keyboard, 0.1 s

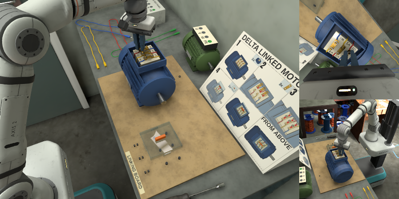R -61 513 663, 0 100 1, -93 0 36, 9. Base. Camera 754, -4 78 62, 100 5 0

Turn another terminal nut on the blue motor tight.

> x9
